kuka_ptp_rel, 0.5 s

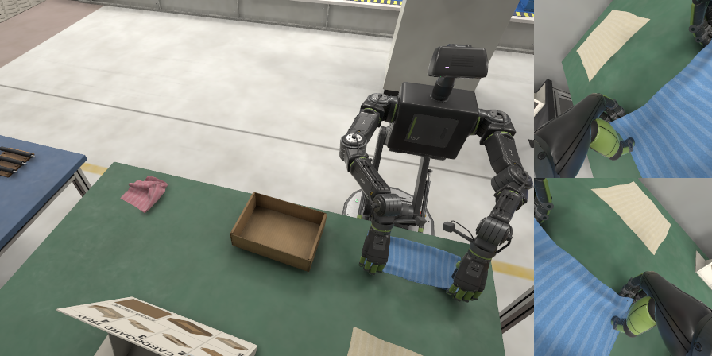R joints 94 16 -85 45 77 -76 27, 673 -145 25, -23 -2 -97, 97 4 -23, 36, tips 15 21 125, 21 72 125, 4 72 125, -12 72 122, -27 75 109. L joints 90 6 -69 35 65 -76 16, 688 91 24, -18 4 -98, -96 19 19, 36, tips 16 -21 124, 21 -73 125, 4 -72 125, -13 -72 121, -28 -75 109. Torso joints 242. Base. Camera 1296 -306 1014, -65 -21 -73, -29 96 -2

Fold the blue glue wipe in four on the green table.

R: PTP_REL {A1 0.13, A2 3.61, A3 -0.02, A4 6.94, A5 -5.05, A6 6.53, A7 4.80}
R: GRIP(36.6)
L: PTP_REL {A1 -1.21, A2 4.37, A3 0.29, A4 8.23, A5 -3.40, A6 5.76, A7 4.08}
L: GRIP(35.9)
